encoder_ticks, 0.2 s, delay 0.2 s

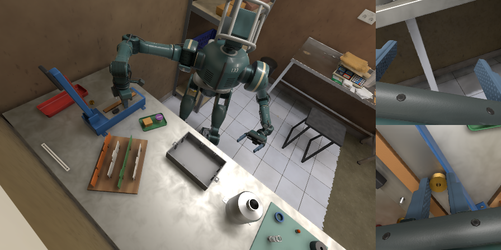R joints 110 69 -95 88 -83 103 -114, 453 -434 889, 0 0 -100, 73 69 0, 23. L joints -32 31 22 120 -64 43 -104, 382 276 744, 76 -65 -7, -61 -67 -42, 110. Torso joints 208. Base. Camera 975 -131 1585, -59 3 -81, -21 96 19
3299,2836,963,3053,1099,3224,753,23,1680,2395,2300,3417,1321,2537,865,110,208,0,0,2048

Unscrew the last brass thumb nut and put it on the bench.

3298,2839,970,3055,1098,3225,179,0,1680,2394,2300,3416,1322,2538,864,110,209,0,0,2048
